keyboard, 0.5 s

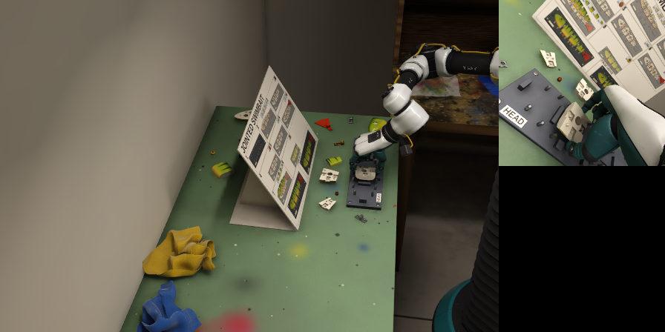R 274 1185 1434, -3 99 13, -99 -4 9, 35, tips 16 11 124, 15 78 125, 7 45 63, -10 43 56, -22 42 51. Base. Camera 1226, -3 63 78, 100 5 0

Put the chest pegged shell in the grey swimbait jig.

> f1 w2 x15 thumb 0 -11 1 index -1 9 2
